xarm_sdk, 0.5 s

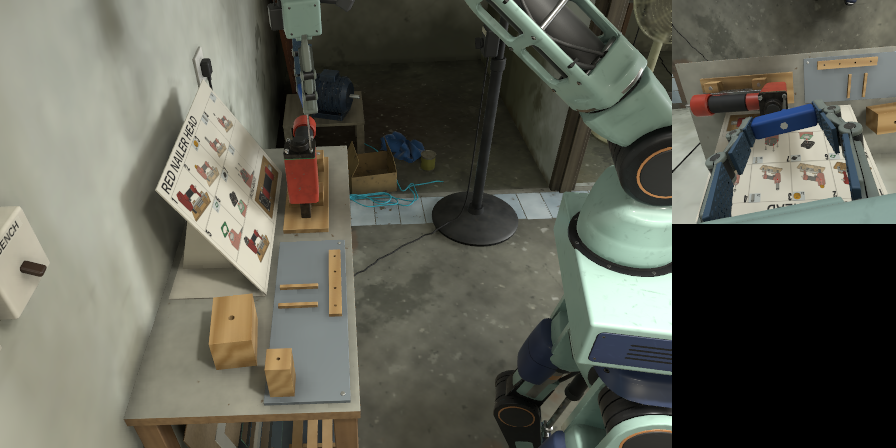R 548 -279 322, 0 -1 -100, -38 92 -1, 75. Base. Camera 293 633 783, 17 -75 -64, -98 -19 -4
arm.set_servo_cartesian([547.8, -278.5, 322.4, -179.7, -0.2, -157.5])
arm.set_gripper_position(460)
base.move(0.0, 0.0, 0.0)

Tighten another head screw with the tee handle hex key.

arm.set_servo_cartesian([548.5, -279.0, 331.2, -180.1, -0.1, -127.4])
arm.set_gripper_position(401)
base.move(0.0, -0.1, 0.0)
